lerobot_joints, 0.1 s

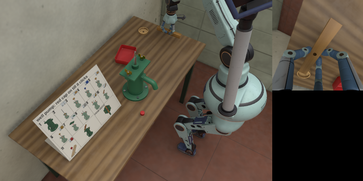R joints 29 38 91 7 43 -124, 451 -265 796, -1 1 -100, 0 100 1, 26, tips 0 -27 147, 13 12 143, -13 12 143. Torso joints 210. Base. Camera -79 982 1897, 32 -50 -80, -84 -54 0
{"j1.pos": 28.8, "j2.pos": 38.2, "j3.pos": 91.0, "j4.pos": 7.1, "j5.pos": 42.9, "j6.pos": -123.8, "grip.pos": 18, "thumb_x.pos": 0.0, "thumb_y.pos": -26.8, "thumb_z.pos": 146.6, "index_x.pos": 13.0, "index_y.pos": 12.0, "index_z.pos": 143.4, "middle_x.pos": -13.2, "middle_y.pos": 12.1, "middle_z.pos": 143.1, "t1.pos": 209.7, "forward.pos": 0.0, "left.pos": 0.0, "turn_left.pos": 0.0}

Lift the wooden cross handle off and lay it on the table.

{"j1.pos": 30.6, "j2.pos": 43.3, "j3.pos": 87.4, "j4.pos": 7.5, "j5.pos": 41.1, "j6.pos": -125.9, "grip.pos": 8, "thumb_x.pos": 0.0, "thumb_y.pos": -12.9, "thumb_z.pos": 141.6, "index_x.pos": 8.0, "index_y.pos": 4.1, "index_z.pos": 139.5, "middle_x.pos": -7.7, "middle_y.pos": 4.6, "middle_z.pos": 139.4, "t1.pos": 209.8, "forward.pos": 0.0, "left.pos": 0.0, "turn_left.pos": 0.0}
